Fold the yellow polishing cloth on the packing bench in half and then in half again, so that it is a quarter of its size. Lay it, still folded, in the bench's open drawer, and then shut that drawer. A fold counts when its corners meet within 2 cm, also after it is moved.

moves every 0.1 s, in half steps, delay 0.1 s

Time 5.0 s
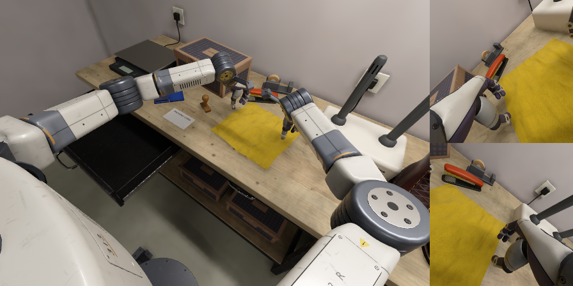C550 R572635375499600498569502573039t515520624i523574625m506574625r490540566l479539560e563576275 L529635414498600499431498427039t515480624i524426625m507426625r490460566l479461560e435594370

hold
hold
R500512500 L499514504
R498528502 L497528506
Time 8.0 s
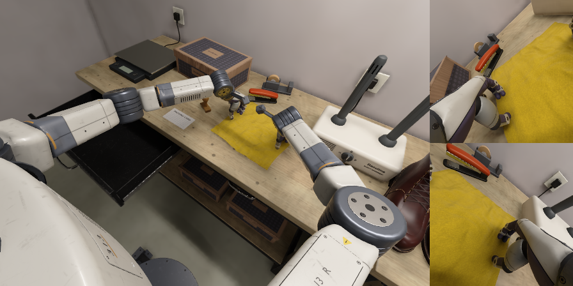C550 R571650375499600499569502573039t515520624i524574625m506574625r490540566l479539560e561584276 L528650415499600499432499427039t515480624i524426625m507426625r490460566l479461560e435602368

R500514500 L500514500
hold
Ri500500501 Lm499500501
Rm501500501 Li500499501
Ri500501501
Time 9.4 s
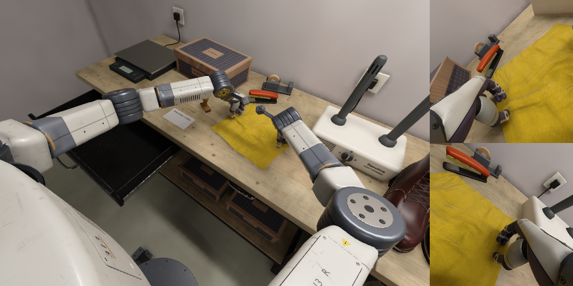C550 R571650375500600500569500573021t515528624i524564626m506563625r490540566l479539560e561584276 L529650415500600500432500427023t515473624i524436625m507435625r490460566l479461560e435602368

Rt499504500i500494499m500495500 Lt500496500i500505500m500505500
Rt499504500i500494500m500495500 Lt500495500i500505500m500505500
Rt500504500i500495500m500495500 Lt500495500i500505500m500505500
Rt500504500i500495500m500495500 Lt500495500i500505500m500505500
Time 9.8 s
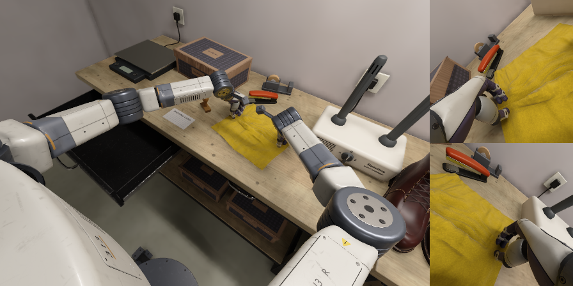C550 R571650375499600500569501573009t515532624i524557625m506556625r490540566l479539560e561584276 L529650415500600500432500427013t515469624i524442625m507440625r490460566l479461560e435602368

R500516500t500505500i500494500m500495500 Lt500495500i500505500m500506500
Rt500505500i500495500m500495500 L500516502t500494500i500506500m500506500
Rt500505500i500495499m500495500 Lt500493499i500506499m499506499
Rt500505500 Lt500492499i500506498m499506499
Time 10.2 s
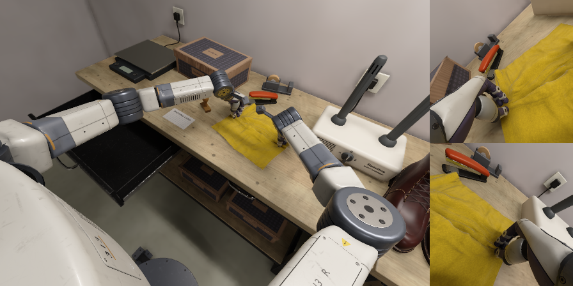C550 R571650375499600500569501573000t515537625i524550626m506550625r490540566l479539560e561584276 L529650415500600499432499427004t515466625i524448626m507446626r490460566l479461560e435602368

Rt500502500i500499500m500499500 Lt500492500i500504499m500506500
Rt501509497i498495498m499495498r500500499l500500499 Lt501492498i499502500m500502499r500500499
Rt501516494i497492497m499492496r500500497l500500497 Lt501485495i497506498m499506497r500500497l500500498
Rt502521492i497491496m499490495 Lt502478492i496510496m499510495
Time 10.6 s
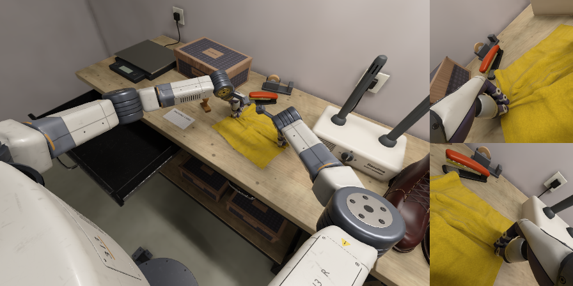C550 R571650375499600499569501573000t515538625i524548625m507549626r490540566l479539560e561584276 L529650415499600499432499427000t515463626i525451625m507450626r490460566l479461560e435602368

Rr500500497l501500497 Lt502477491r500500497l501500497
Rr500500497 Li497509496r500500497
Rr500500497l501501498 Lr500500497l501499498
Rr500500497l500500498 Lr500500497l500500498
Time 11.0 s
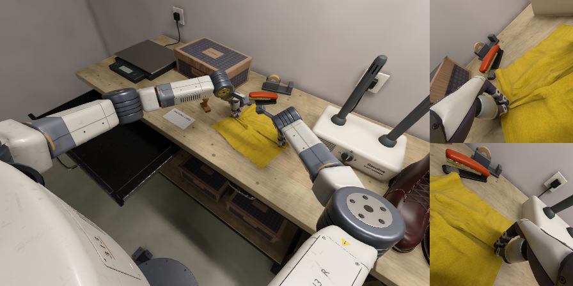C550 R571650375499600499569501573000t515538625i524547624m508548626r490540562l479539556e561584276 L529650415499600499432499427000t515463626i524453625m508451626r490460562l479461557e435602368

Rr500500497l500500498 L503504505r500500497l500500498
Rl500500498 Ll500500498
Rr500501498l500501498 L503506505500500500500r500499498l500499498
L502506502l500499498
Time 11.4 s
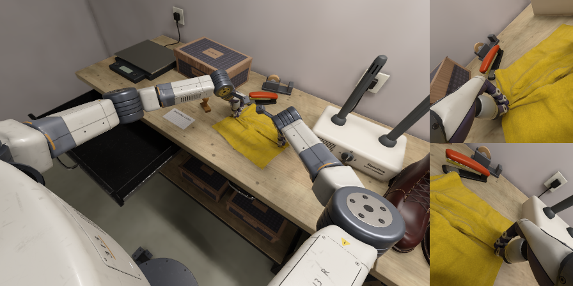C550 R571650375499600499569501573000t515538625i524546624m508548626r491540559l479540553e561584276 L529650415499600499432499427000t515463626i523453625m508451626r491460559l479460554e435601368

Rr499501499l500501499 Lr499499498l500499498
Rr499501499l500501499 L502504502r499499499
Lr500499499l500499499
Rr500501499 Lr500498499
Rr500502499
Lt502477492m497509495
L500510502t501487495i500501499m498502497r500501502l500501501
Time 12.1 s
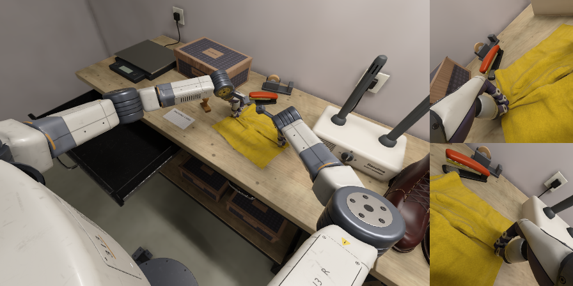C550 R571650375499600499569501573000t515538625i524546624m508548626r490543556l478541551e561584276 L529650415499600499432499427000t515463626i523453625m508451626r490457556l478458551e435602368

L498516502t500504499i501486502m499487500r500501504l500501502
Lt500517499i502476501m500476501r500500506l501502507
Lt500521500i501476500m499479500r500501504
Lt500519499i499478499m498482499r500500502
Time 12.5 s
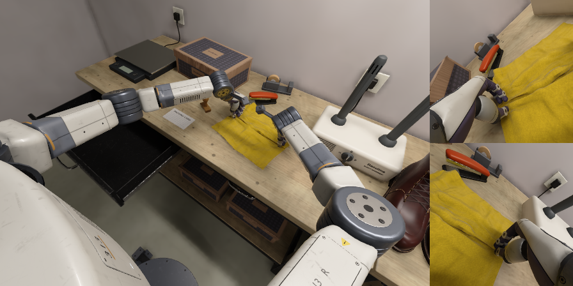C550 R571650375499600499569501573000t515538625i524546624m508548626r490543556l478541551e561584276 L528651415500600500432499427019t515471625i524438625m507435625r490458561l479460556e435602368

Lt500512499i498484499m498487499r500500502l500500502
Lt500508499i498489499m499491500r500500502
Lt500508500i499492500r500500502
Lt500494500i500500501m501499501r500501502
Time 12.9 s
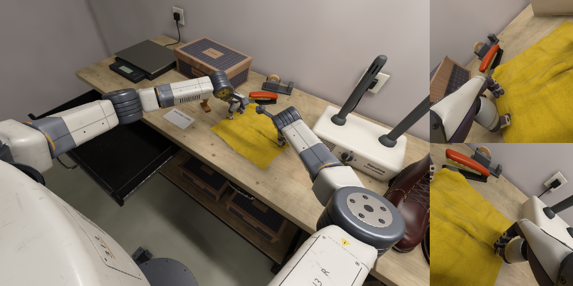C550 R571650375499600499569501573000t515538625i524546624m508548626r490543556l478541551e561584276 L528651415500600500432499427049t515485623i522420624m505422624r490459564l478460559e435602368

Lt501483499i501507501m501505501r500501499l501500498
L501510504498500502500t501477497i501510500m501508499r500500497
L502512502i500509500m500507499l501500497
Li500507500m500505500r500500497
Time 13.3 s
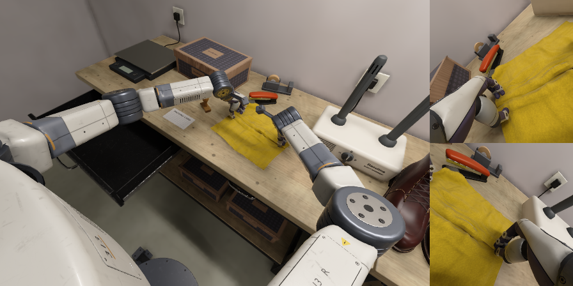C550 R571650375499600499569501573000t515538625i524546624m508548626r490543556l478541551e561584276 L528651415500600500432500427025t516467622i523427624m506427623r490459563l479460557e435602368

Lt500500501i500503501m500502501r500500497l500500498
Lt499504502l500500498
Lt499505502r500500497l500500498
Lr500499498l500499498
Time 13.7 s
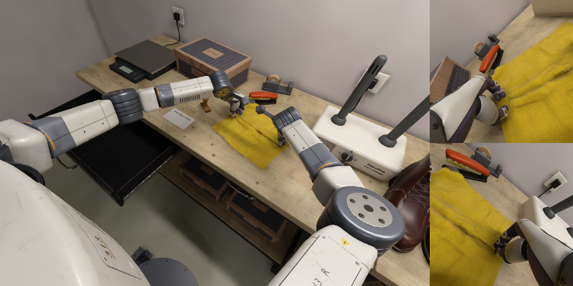C550 R571650375499600499569501573000t515538625i524546624m508548626r490543556l478541551e561584276 L528651415500600500432500427020t516465622i523430625m506430624r490459560l479460554e435602368

L500510500t500503501r499499500l500499499
L500496500500498500500t500503501m500499501r499499502l500500501
L502480502502496498500i501500500r500500503l500501502
L503466507510492492500t500512501i500496500m500496501r500501504l500501504
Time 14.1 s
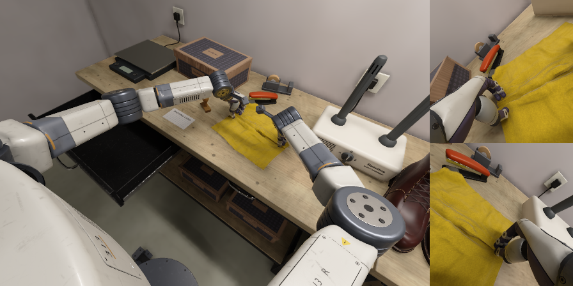C550 R571650375499600499569501573000t515538625i524546624m508548626r490543556l478541551e561584276 L528650415500600500432500426024t515469623i523430625m506430625r490459560l478460554e434602368

L506464509517488487500
L508478514517488485500r500500502
L509490516514490488500i500499500r500500502l501500502
L508500512r500500502
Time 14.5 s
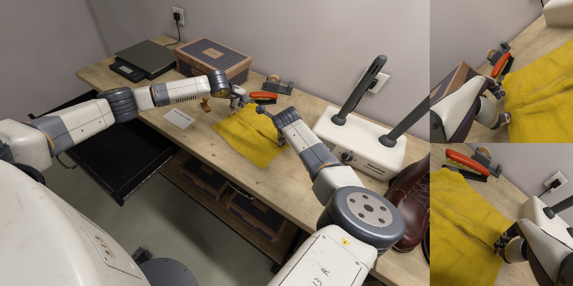C550 R571650375499600499569501573000t515538625i524546624m508548626r490543556l478541551e561584276 L529643417509599511439514422039t515480624i523426625m506426625r490459563l478461557e431602369

Lr500500502
L504502503500500500500l500500501
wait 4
L503506505
hold
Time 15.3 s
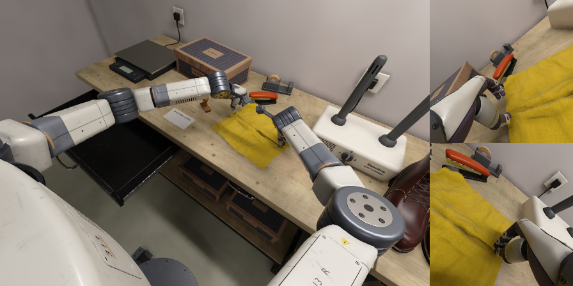C550 R571650375499600499569502573000t515538625i524546624m508548626r490543556l478541551e561584276 L530643418510599513440517422039t515480624i523426625m506426625r490459566l479461559e431603369

hold
hold
Lt503499500i501497500m500499500
Lt526486499i501484500m500489502r500501504l500500501
Lt547465487i503455491m500462501r499496529l500500513
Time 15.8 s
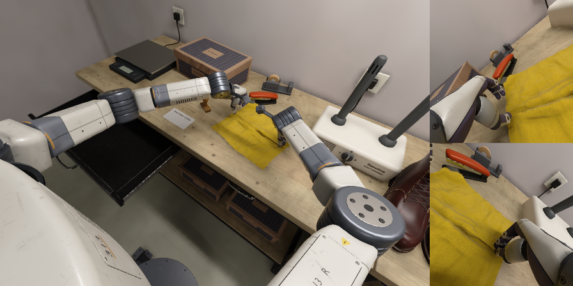C550 R571650375499600499569502573000t515538625i524546624m508548626r490543556l478541551e561584276 L530643418510599513440517422040t518480624i524424625m506425626r490459566l478461559e431603369

Lt547446470i502447481m499442491r495458553l494482538
Lt521438458i501456476m498445482r493405532l482440538
Lt493449463i500475481m498462477r494404498l481421509
Lt485471479i500487488l485442487
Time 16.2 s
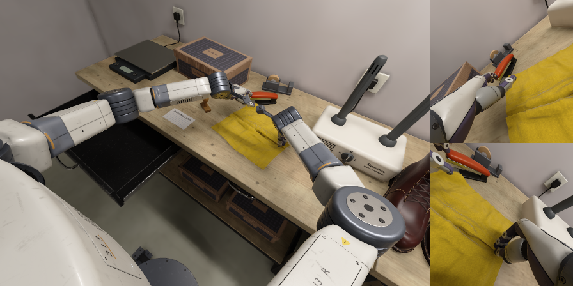C550 R571650375499600499569502573000t515538625i524546624m508548626r490543556l478541551e561584276 L530643418510599513440517422038t572416588i526365605m505360615r484390620l466421605e431603369

Lt491491495i500498498m500498498r500489492l497476485
Lt496503505i501508508m500524516r500505504l500494495
Lt494511513i502517515m500573519r503551520l503513509
Lt486517516i503521516m501600480r506593495l511559513
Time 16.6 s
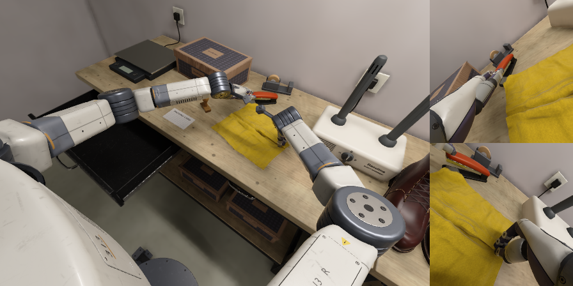C550 R571650375499600499569502573000t515538625i524546624m508548626r490543556l478541551e561584276 L530643418510599513440517422020t558401580i527363604m504368619r483366607l459381588e431603369

Lt475518512i502522513m501575444r507588455l518580482
Lt481512506m501532447r506544442l514558457
Lt490507503i500508504r501508462l510520460
Lt499502500i499503502m500500493
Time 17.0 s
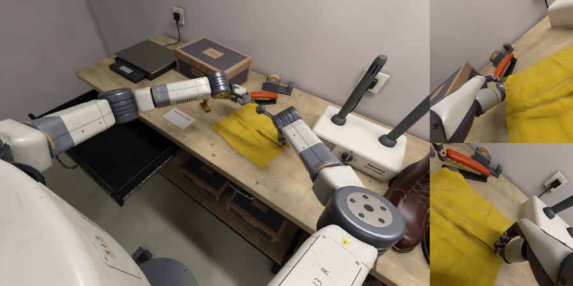C550 R571650375499600499569502573000t515538625i524546624m508548626r490543556l478541551e561584276 L530643418510599513440517422000t533420594i529388620m505460570r490463567l477463566e431603369

Lt500502500m500499495r500500495l501500495
L510506502502500498500
L522512502507500493500l500500498
L534518502514500490500l500500498
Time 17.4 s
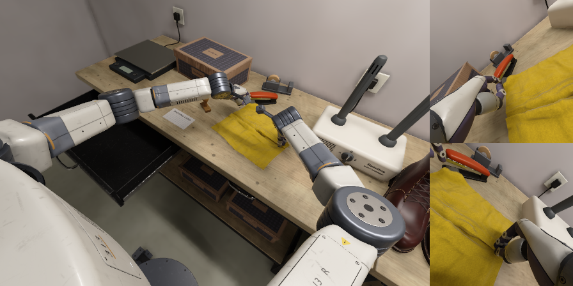C550 R571650375499600499569501573000t515538625i524546624m508548626r490543556l478541551e561584276 L531643418511598515440519422000t533422595i528390621m505459564r490462559l478463557e431603369

L542522503516500489500
L541520507516500489500l500499498
L531516518510500492500
L518512526505500497500
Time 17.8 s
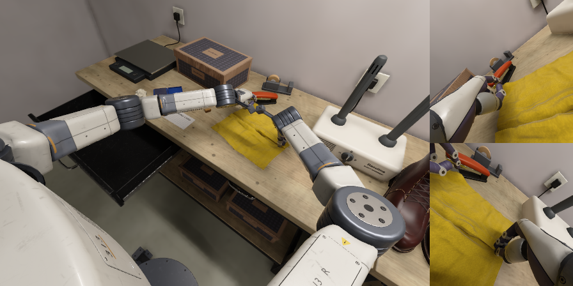C550 R571650375499600499569502573000t515538625i524546624m508548626r490543556l478541551e561584276 L539647420519595525442531425000t533422595i528390621m505459564r490462559l478462555e435606366

L508508526
L503504519
L501502518
L499502518
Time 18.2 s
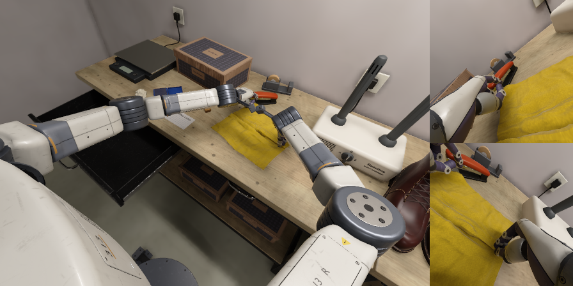C550 R571650375499600499569502573000t515538625i524546624m508548626r490543556l478541551e561584276 L540648424520595526442533425000t533422595i529390621m505459564r490462559l478462554e439606364

L498502520
L496504520
L496504520
L499504516
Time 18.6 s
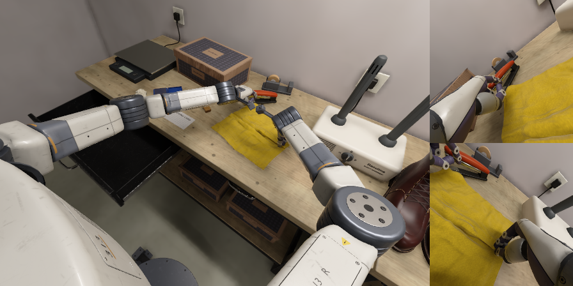C550 R571650375499600499569501573000t515538625i524546624m508548626r490543556l478541551e561584276 L540648427520595526443533425000t533422595i529390621m505459564r490462559l478462554e440605364

hold
hold
hold
R504514491
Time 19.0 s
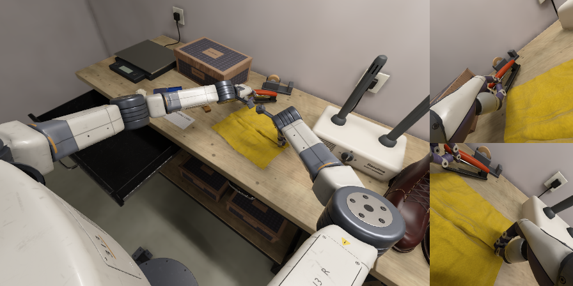C550 R571650375499600499569501573000t515538625i524546624m508548626r490543556l478541551e561584276 L539648429520594526443533425000t533422595i529390621m505459564r490462559l478462554e440604364

R506512481
R509512473
R509512471
hold
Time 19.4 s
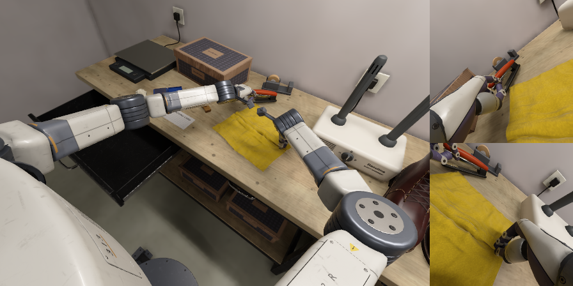C550 R572650372499600499568501573000t515538625i524546624m508548626r490543556l478541551e563584273 L539648429520594526443533425000t533422595i529390621m505459564r490462559l478462554e440605364

R504512491
hold
hold
hold
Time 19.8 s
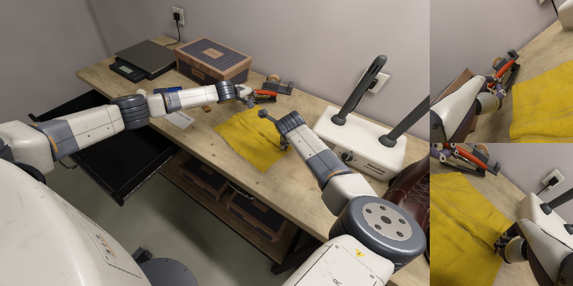C550 R572650370499600499568501573000t515538625i524546624m508548626r490543556l478541551e564583271 L539648429520594526443533425000t533422595i529390621m505459564r490462559l478462554e440605364

R500512490 Li501500500
R497512483
R493512481
R493512481 Li499500500
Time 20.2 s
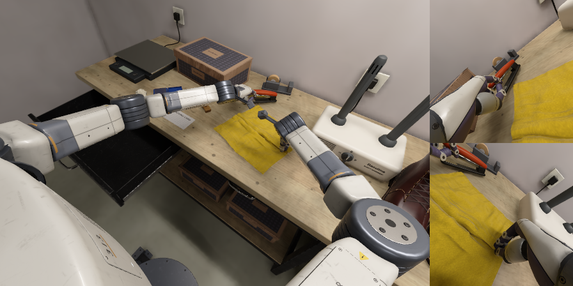C550 R572650368499600499569501573000t515538625i524546624m508548626r490543556l478541551e565583270 L539648429520595526443533425000t533422595i530390621m505459564r490462559l478462554e440605364

hold
R499512494
hold
hold
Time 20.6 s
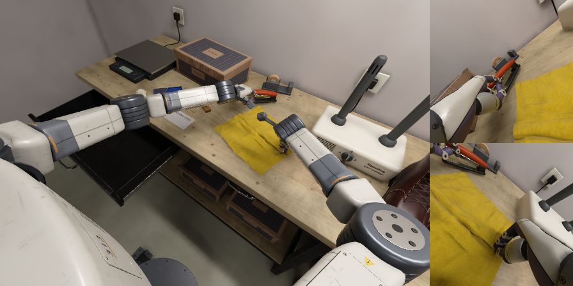C550 R571650367499600499568501573000t515538625i524546624m508548626r490543556l478541551e566583268 L539648429520595526442533425000t533422595i529390621m505459564r490462559l478462554e440605364

R497512495t502517494i498496498m498493496 L501500496
R495512493t501503497i501508501m499505499r500498503l500499501 L500500490
R495512493t500487499i501521502m499520500r500497506l501498506 L502500486
R495512495t500480500i500525501m500523500r500498509l501498507 L504500487i499499499e495498503
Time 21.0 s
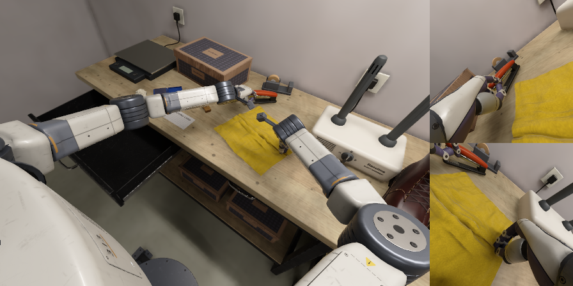C550 R570651366499600499569501573000t515539624i524550625m507551625r490542558l478541552e566583268 L539648427520595526443533425000t533422595i529391622m505459564r490462559l478462554e439605365

R495510495t500479501i499525501m498522500 L504500487
R495510495t500484500i498520500m498517500l500500503 L504502487
R497510495t500489500i499516500m498512500 L497500481498502502500i499500500
R497510495i500512500 L492496478495504503500i500499500
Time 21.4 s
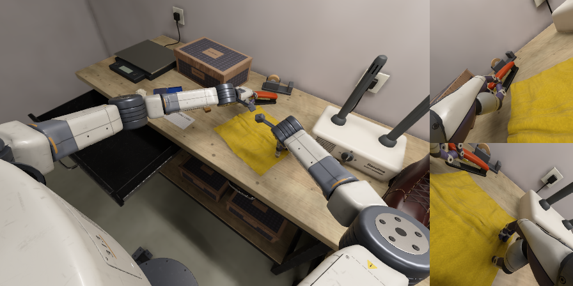C550 R569651365499600499568501573044t515516624i523574624m505577624r490540565l479539559e567583267 L540647424520595526442533425000t533422595i528390621m505459564r490462559l478462554e438605365

R497510495t500504500i501507500m500505500 L488488477490510508500
R497510495t500514499i501497501m501497501r500500499l500500499 L487480479483514515500
R497510495t501520497i500491500m501492500r500500497l500500497 L491474480480518519500
R495510495t501520496i500489499m501490499l501500497 L493470482480520521500
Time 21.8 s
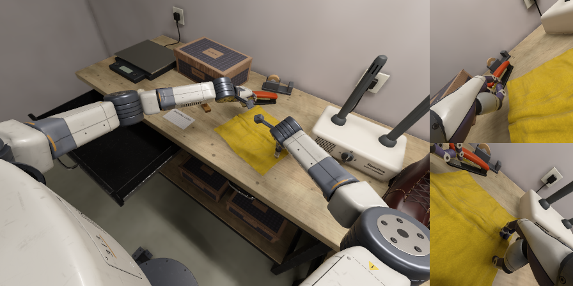C550 R568651364499600499569501573041t515523624i523579625m506579624r490540565l479539559e567583267 L537644419514598517435522427000t533422595i528390621m505459564r490462559l478462554e435603367

R493510493i500491499r500500497 L493470482480520519500
R493506493t499486503i501501501m500500501r500500502l500500502 L495470483481518517500
R495492495r500500502l500500502 L496476487485514516500
R498474498i501504502r500500502 L497482491490510510500
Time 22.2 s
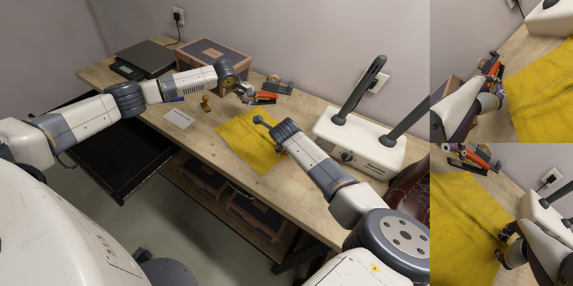C550 R567651363499600499569501573029t515528623i523572624m506573624r490540564l479539557e568583266 L535638415502600502424503435000t533422595i528390621m505459564r490462559l478462554e437597368

R502450502500510502500m500501501r500500502l500500502 L499492496495504505500
R500436502500518502500
R498440502500520502500i500499499
R498458500498516500500
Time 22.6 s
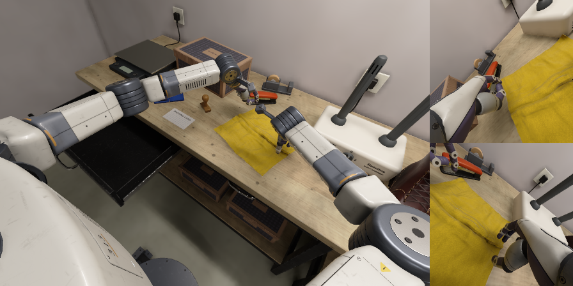C550 R567640363498600499574502567040t515520624i524575626m506574625r490540566l479539560e568578266 L535636414499600499422498438000t533422595i528390621m505459564r490462559l478462554e440594368

R500478500498510500500 L500500500
hold
hold
hold
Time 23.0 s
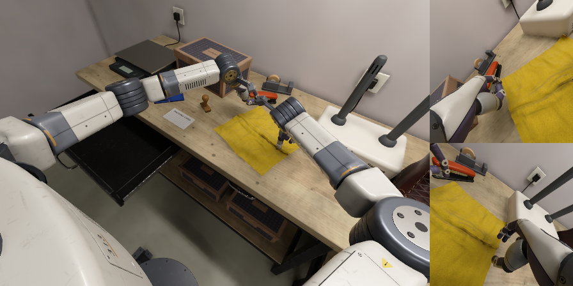C550 R567636363498600498578503562040t515519624i524574625m506574626r490540566l479539560e567575268 L535636414499600499422498438000t533422595i528390621m505459564r490462559l478462554e440594368

hold
hold
L500500500
L498498500
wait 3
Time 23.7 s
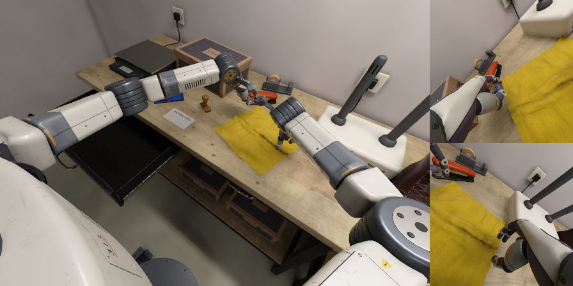C550 R567636363498600498578503562040t515519624i524574625m506574626r490540566l479539560e567575268 L534636413499600499422498438000t533422595i528390621m505459564r490462559l478462554e439594368

Lt500501501
Lt499513514i499501501m500502510
Lt495538528i497503503m500493538r500500502l501500501
Lt490563528i496503502m500464555r500499505l501500502
Lt487566515i497504502m500441545l501499504
Lt487551501m500450521
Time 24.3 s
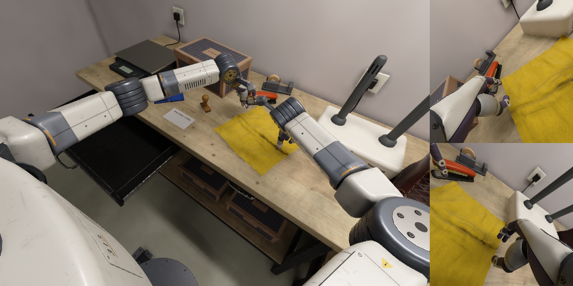C550 R567636363498600498578503562040t515519624i524574625m506574626r490540566l479539560e567575268 L534636413499600499422498438023t528459623i525391623m505452605r490462561l478462555e439594368

Lt491529496m502473504r500499502l500499503
Lm501485500
hold
Lt500502499r500499501
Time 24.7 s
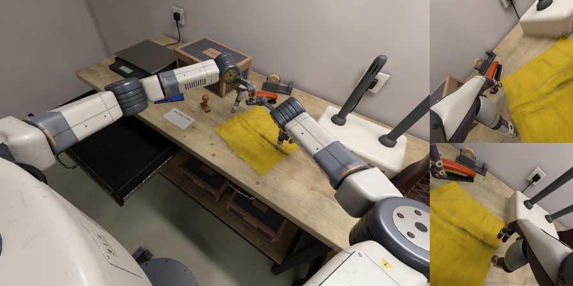C550 R567636363498600498578503562040t515519624i524574625m506574626r490540566l479539560e567575268 L534636413499600499422498438096t515510624i524396625m506399626r490461565l478461559e439594368

Lr500499501
R500502500 L500502498t500488501i500508500m500508499
R502504500 L498504498t500483502i500512501m500512500
R502508500 L499508496t500485501i500512500m500512500
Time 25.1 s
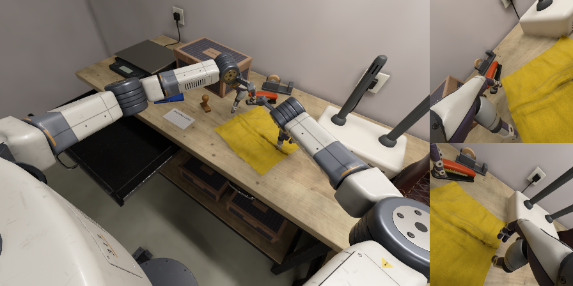C550 R567636363498600498578503562040t515519624i524574625m506574626r490540566l479539560e567575268 L534636413499600499422498438096t515509623i524398625m506396625r490460566l478461560e439594368

R504510501 L499510496t500488500i500511500m500512500
R504512501 L499512494t500489500i500511500m500512500
R504514501502500500500 L499514494t500487500i500511500m500512500
R504518501502500498500 L499518492t500495500i500511500m500512500
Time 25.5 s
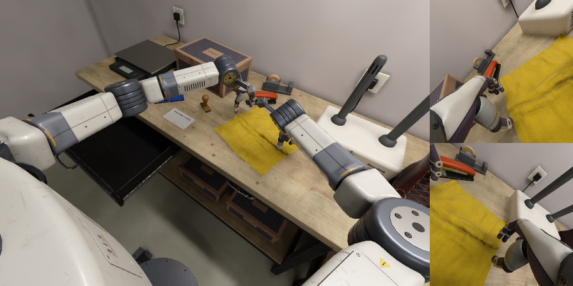C550 R568638363498600498578503562040t515519624i524574625m506574626r490540566l479539560e567576268 L534638412499600499422498438061t515490625i524415626m506413625r490460566l478461560e438595368

R506520501 L499518492t500497500i500505500m500505500
R506520501 L499518494t500498500i500504500m500505500
R504520501 L499520494t500497500e494504501
R504520501 L499520494i500503500
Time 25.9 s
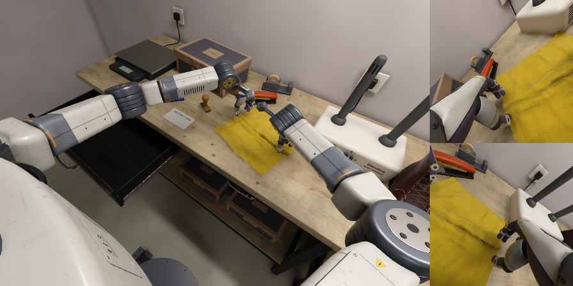C550 R569642364499600499578502562040t515519624i524574625m506574626r490540566l479539560e567578268 L534642411499600499422498438044t515483625i524424626m506423625r490460566l478461560e438597368

R502518500 L499518496i500501500
R502518500 L499520496
R502518500 L500518498
R500516500 L500516500
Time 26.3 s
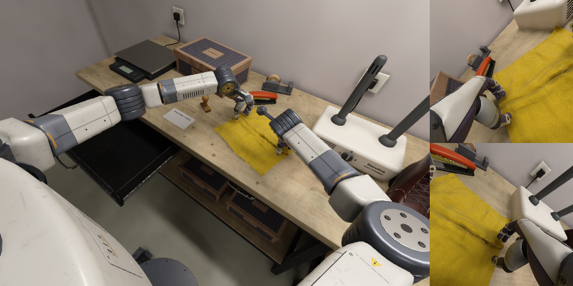C550 R569646364499600499578502562040t515519624i524574625m506574626r490540566l479539560e567580268 L534646410499600499422498438040t515481625i524427626m506426625r490460566l478461560e437599368

R500512500502500498500 L500514500
R500510500 L500512500
R500508500 L500508500
R500508500 L500506500
